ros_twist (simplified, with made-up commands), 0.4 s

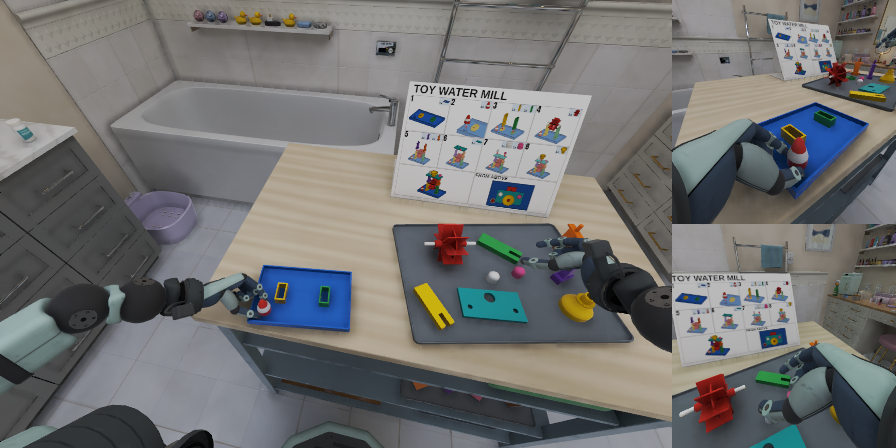R 484 -268 152, 47 57 -67, 77 -64 -1, 27, tips 12 12 104, 13 67 106, 6 36 62, -9 34 55. L 343 216 23, -12 -73 -67, -99 16 0, 10, tips 13 -23 104, 13 -52 105, 5 -38 52, -9 -37 46. Base. Head 12 48. Camera 129 17 549, 65 14 -74, 21 -98 0

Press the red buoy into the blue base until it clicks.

right_twist: {linear: {x: 0.000, y: 0.000, z: 0.000}, angular: {x: 0.00, y: 0.00, z: 0.00}}
right_gripper: {position: 0.027}
right_thumb: {thumb_x: 0.000, thumb_y: 0.000, thumb_z: 0.000}
right_index: {index_x: 0.000, index_y: 0.000, index_z: 0.000}
right_middle: {middle_x: 0.000, middle_y: 0.000, middle_z: 0.000}
right_ring: {ring_x: 0.000, ring_y: 0.000, ring_z: 0.000}
left_twist: {linear: {x: 0.029, y: 0.006, z: -0.003}, angular: {x: 0.00, y: -0.01, z: -0.11}}
left_gripper: {position: 0.000}
left_thumb: {thumb_x: 0.000, thumb_y: 0.000, thumb_z: 0.000}
left_index: {index_x: 0.000, index_y: 0.000, index_z: 0.000}
left_middle: {middle_x: 0.000, middle_y: 0.000, middle_z: 0.000}
left_ring: {ring_x: 0.000, ring_y: 0.000, ring_z: 0.000}
cmd_vel: {linear: {x: 0.000, y: 0.000}, angular: {z: 0.000}}
head: {pan: 0.00, tilt: 0.00}
